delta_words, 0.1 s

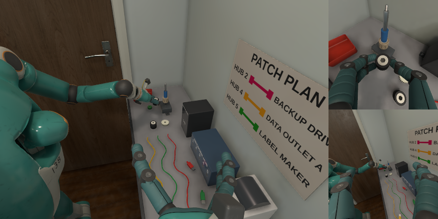R 31 245 183, -4 7 100, 97 25 2, 126, tips 0 -75 146, 12 74 147, -12 74 147. L -47 550 772, 49 66 56, 75 0 -66, 27, tips 0 22 145, 12 -22 147, -12 -22 146. Base. Camera 1411, 0 62 79, 100 0 0

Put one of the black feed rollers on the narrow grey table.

R right 0 L left 1 down 43 near 1 ccw 2 close 15t500487496i500510497m500510497 B500500500
